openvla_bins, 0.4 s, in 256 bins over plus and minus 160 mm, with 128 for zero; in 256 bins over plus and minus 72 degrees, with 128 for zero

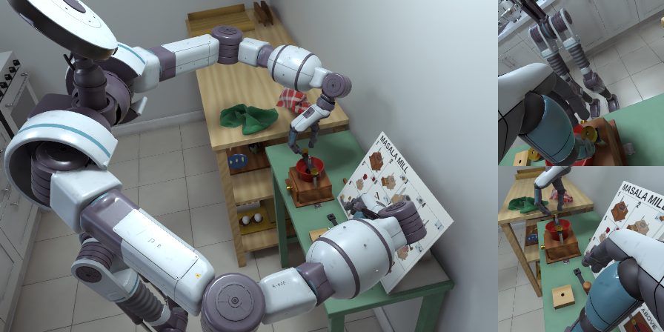R 276 167 1208, -44 55 71, 35 -62 70, 119, tips 21 -14 152, 30 130 154, 6 130 154. L 202 -73 1550, 10 77 63, 92 -31 22, 30, tips 22 -31 154, 34 -83 155, 9 -82 154. Base. Camera 1111, -11 -77 -63

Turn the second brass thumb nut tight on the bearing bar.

128 128 128 128 128 128 255 128 128 128 128 128 128 128 128 128 128 126 126 128 128 128 62 126 123 128 128 128 128 128 128 128 128 128 128
